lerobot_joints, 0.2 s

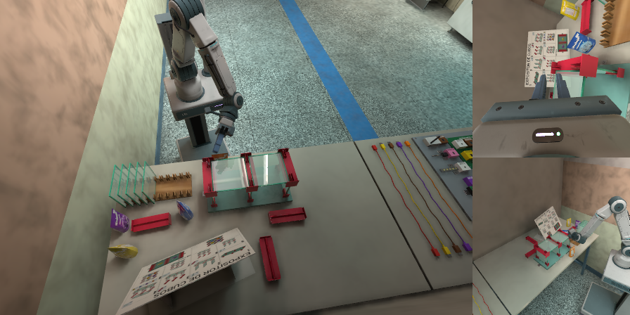R joints -9 24 14 129 71 -65 39, 578 5 1111, 73 -60 -32, -47 -9 -88, 20. Torso joints 594. Base. Camera 1059 -78 1825, -50 17 -85, 35 94 -1
{"j1.pos": -9.2, "j2.pos": 24.2, "j3.pos": 14.0, "j4.pos": 129.1, "j5.pos": 71.2, "j6.pos": -65.1, "j7.pos": 39.0, "grip.pos": 18, "t1.pos": 593.8, "forward.pos": 0.0, "left.pos": 0.0, "turn_left.pos": 0.0}

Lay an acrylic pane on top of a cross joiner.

{"j1.pos": -0.7, "j2.pos": 18.9, "j3.pos": 10.6, "j4.pos": 128.3, "j5.pos": 68.2, "j6.pos": -45.3, "j7.pos": 19.2, "grip.pos": 18, "t1.pos": 593.7, "forward.pos": 0.0, "left.pos": 0.0, "turn_left.pos": 0.0}
